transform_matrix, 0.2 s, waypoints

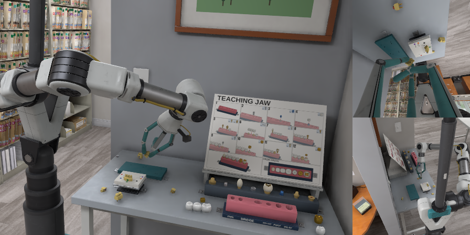R 486 -19 133, -52 14 -84, -65 -70 29, 31, tips 0 -14 201, -34 -20 146, -10 7 200. Camera 881 -980 579, -28 92 -28, 95 31 6
matrix: 0.544 -0.654 -0.525 0.486 -0.705 -0.696 0.138 -0.019 -0.455 0.295 -0.840 0.133; gripper: 0.031; thumb: 0.000 -0.014 0.201; index: -0.034 -0.020 0.146; middle: -0.010 0.007 0.200

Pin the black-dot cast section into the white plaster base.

matrix: 0.399 -0.764 -0.507 0.480 -0.906 -0.415 -0.088 -0.060 -0.143 0.494 -0.858 0.137; gripper: 0.016; thumb: 0.000 -0.007 0.199; middle: -0.004 -0.001 0.198
